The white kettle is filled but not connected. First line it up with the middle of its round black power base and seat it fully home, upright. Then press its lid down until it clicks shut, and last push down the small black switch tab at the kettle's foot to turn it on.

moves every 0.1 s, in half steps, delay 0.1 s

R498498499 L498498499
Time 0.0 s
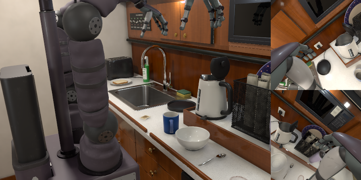C516 R553512481500600500590500543114t515476637i521609641m504609641r487610636l472611618e465502420 L520525580500600500410500457114t515524637i521391641m504391641r487390636l472389618e409502562

Lt500501499i500498499
Lt500507496i500491495m500495497r500498499l500499500
Lt500515491i500484490m500486492r500491495l499494497
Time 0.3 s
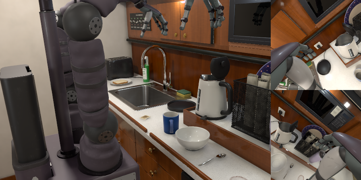C516 R553512481500600500590500543114t515476637i521609641m504609641r487610636l472611618e465502420 L520525580500600500410500457114t515525637i521390640m504391640r487390636l472389618e409502562

Lt500519488i500482487m500482488r500487491l499490494
Lt500516487i500489491m500482487r500485489l498482486
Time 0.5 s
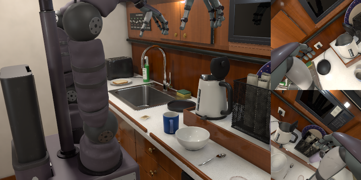C516 R553512481500600500590500543114t515476637i521609641m504609641r487610636l472611618e465502420 L520525580500600500410500457114t515531634i521382636m504385637r487387634l472388618e409502562

Li500491492m500488490r500484488l498487489
Lm500494495
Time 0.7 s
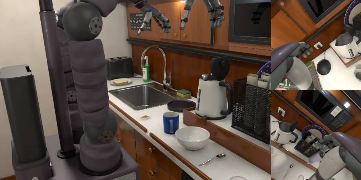C516 R553512481500600500590500543114t515476637i521609641m504609641r487610636l472611618e465502420 L520525580500600500410500457114t515546623i521371627m504370627r487375626l470376609e409502562

Lt500501498
L498500499t500501500i500499500l500496496
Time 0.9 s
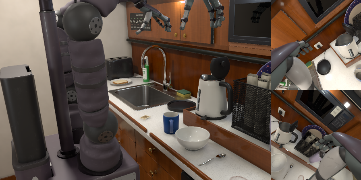C516 R553512481500600500590500543114t515476637i521609641m504609641r487610636l472611618e465502420 L520525580500600500410500457114t515547621i521368624m504367624r487368620l470374607e409502562

L508506497501500498500
L521516496500500496500t500500501i500501501m500501501r500501501l499494494
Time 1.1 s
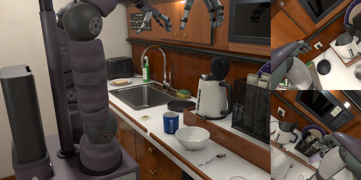C516 R553512481500600500590500543114t515476637i521609641m504609641r487610636l472611618e465502420 L520525580500600500410500457114t515548620i521367623m504367624r487366619l470374607e409502562

L545530491499500493500t500498501m500501500
L570546489499500491500t500495503i500503501m500502500r500503502l499496497
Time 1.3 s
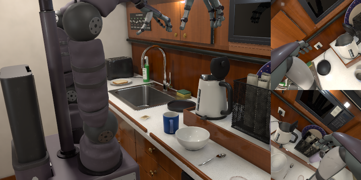C516 R553512481500600500590500543114t515476637i521609641m504609641r487610636l472611618e465502420 L522526580501600500410501457114t515548621i521367624m504367624r487366619l470373606e410502562

L589558486498500488500t500499500i500501501m500501500
L599566484499498487500t500496503i500504502m500502501r500503502l500500499
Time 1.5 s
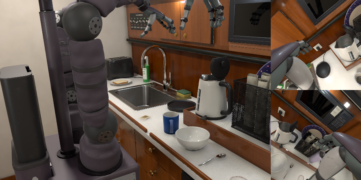C516 R552512481500600500590500543114t515476637i521609641m504609641r487610636l472611618e465502420 L529530579504600500410503457114t515545623i521369625m504368624r487368621l469370604e415502562

L603568483497498486500t500501500i500499500m500499500
L603570483500500485500t500496504i500503501m500501501r500502502l501501502
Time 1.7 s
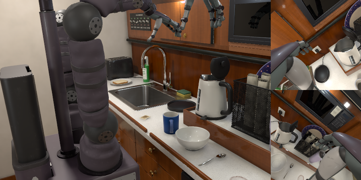C516 R553512481500600500590500543114t515476637i521609641m504609641r487610636l472611618e465502420 L535534578506600499410505457114t515545623i521369625m504369624r487369621l469370603e417501562

L605570484498500484500t500500501i500502503m500503504
L604570482498500484500t500496503i500503502m500501501r500502502l500502502
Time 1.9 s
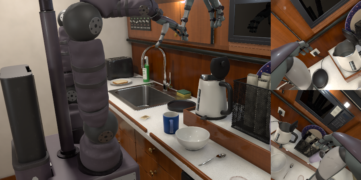C516 R553512481500600500590500543114t515476637i521609641m504609641r487610636l472611618e465502420 L544540577510599499410509457114t515544624i521370625m504368624r487370622l469370604e422501563

L604570482498498484500t500500501i500502503m500504504
L604570482500498485500t500496502i500502500m500501500r500502502l500502502
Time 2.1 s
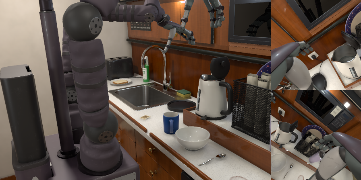C516 R553512481500600500590500543114t515476637i521609641m504609641r487610636l472611618e465502420 L556548575515599498411513456114t515542626i521372628m504370627r488372624l470372605e432502563

L604570482500500485500t500492505i500505502m500503501
L606570482498500484500t500499500i500502501m500501500r500502501
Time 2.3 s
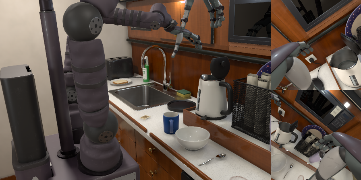C516 R553512481500600500590500543114t515476637i521609641m504609641r487610636l472611618e465502420 L563552574518598499412516456114t516541627i521373629m504372628r488372625l470372606e435502563

L595570478497500486500t500497502i500503502m500502501
L579572469498500488500t500503498i500498499m500499500l500501501
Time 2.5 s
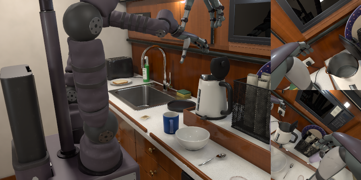C516 R553512481500600500590500543114t515476637i521609641m504609641r487610636l472611618e465502420 L574560572523597498412520456114t516537629i521376630m504373628r488374625l470373607e446505563

L556564465t500494503i500502501m500502501
L534552467t500501499i500499500m500499500
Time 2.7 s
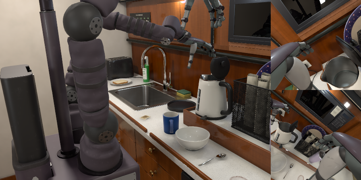C516 R553512481500600500590500543114t515476637i521609641m504609641r487610636l472611618e465502420 L581566570526597498413522456114t516537629i521376630m504373628r488374626l470374607e451506562

L517534475t500495503i500503502m500502501
Lt500503499i500498499m500499500
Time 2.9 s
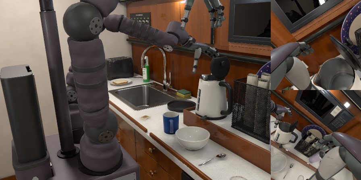C516 R553512481500600500590500543114t515476637i521609641m504609641r487610636l472611618e465502420 L584570567526596498413522456114t516535630i521377630m504374629r488374626l470374608e453507562

Lt500497502i500501500m500501500
Lt500506497i500498500m500501502
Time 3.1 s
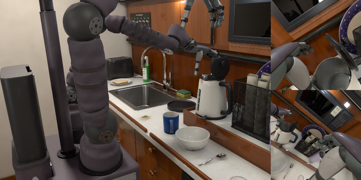C516 R553512481500600500590500543114t515476637i521609641m504609641r487610636l472611618e465502420 L585572566526596498413523456114t516534631i521377631m504374629r488374626l470374608e454507561

Lm500501502
hold
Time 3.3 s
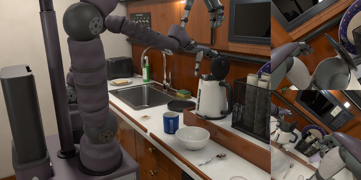C516 R553512481500600500590500543114t515476637i521609641m504609641r487610636l472611618e465502420 L585572566527596498413523456114t516535631i521376630m504374629r488374626l470374608e454507561

hold
hold
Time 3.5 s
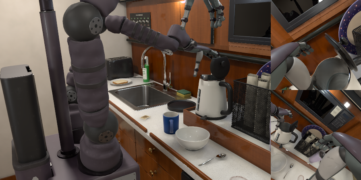C516 R553512481500600500590500543114t515476637i521609641m504609641r487610636l472611618e465502420 L585572566527596498413523456114t515540628i521375631m504375631r488374626l470374608e454507561

L496496500
hold
L496496500
hold
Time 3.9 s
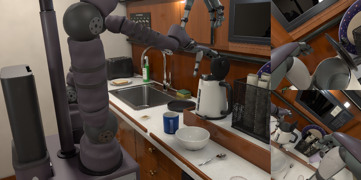C516 R553512481500600500590500543114t515476637i521609641m504609641r487610636l472611618e465502420 L584572566527596498413523456114t515540628i521375631m504375631r488374626l470374608e454507561

hold
L501510492
L506524481
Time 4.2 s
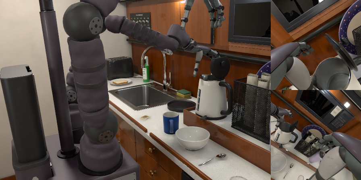C516 R553512481500600500590500543114t515476637i521609641m504609641r487610636l472611618e465502420 L584572566527596498413523456114t515540628i521375631m504375631r488374626l470374608e454507561

L511542470
L512550466
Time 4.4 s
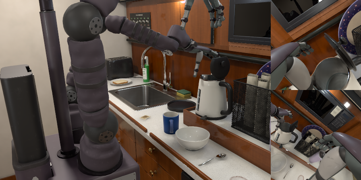C516 R553512481500600500590500543114t515476637i521609641m504609641r487610636l472611618e465502420 L585573565527596498413523456114t515540628i521375631m504375631r488374626l470374608e455507561

L510552472
L507552479
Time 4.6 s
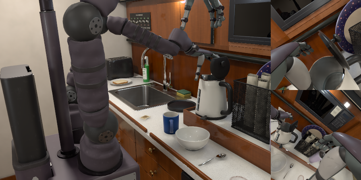C516 R553512481500600500590500543114t515476637i521609641m504609641r487610636l472611618e465502420 L586578562526596498413523456114t515540628i521375631m504375631r488374626l470374608e458508559

L504546486
L501540492
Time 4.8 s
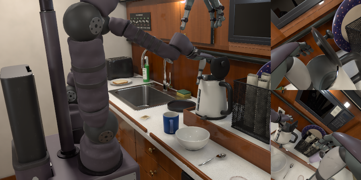C516 R553512481500600500590500543114t515476637i521609641m504609641r487610636l472611618e465502420 L587582560527596498413523456114t516540628i521375631m504375631r488374626l470374608e459508559

L501524494
hold
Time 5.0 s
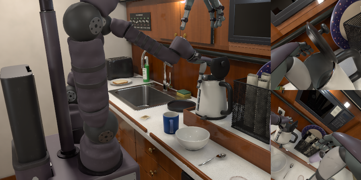C516 R553512481500600500590500543114t515476637i521609641m504609641r487610636l472611618e465502420 L588586559527596498413523456114t516540628i521375631m504375631r488374626l470374608e461509558

hold
Lt500496502i500506504m500506504r500505504l501506505
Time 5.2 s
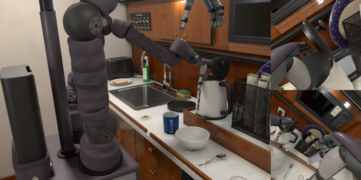C516 R553512481500600500590500543114t515476637i521609641m504609641r487610636l472611618e465502420 L588587559527596498413523456114t516540628i521375631m504375631r488374626l470374608e461509558

Lt500488507i500512508m500512508r500511508l502512508
Li500512508m500512508r500511508l502512508
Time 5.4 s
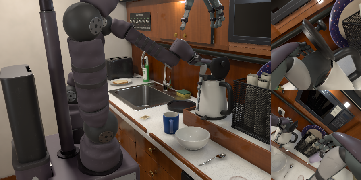C516 R553512481500600500590500543114t515476637i521609641m504609641r487610636l472611618e465502420 L588587559527596498413523456114t516539628i521376631m504376631r488375626l470375609e461509558

Lt500492505i500512506m500512506r500512506l501511507
Lt500507496i500512503m500512503r500512503l501510505
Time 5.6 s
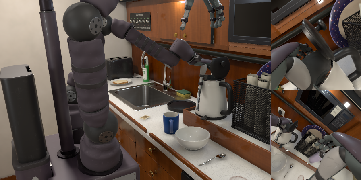C516 R553512481500600500590500543114t515476637i521609641m504609641r487610636l472611618e465502420 L588587559527596498413523456114t515532633i521385638m504385638r488384633l472385615e461509558

Lt500503498i500503501m500501500r500505502l500503502
Lt500491503i500507501m500502499
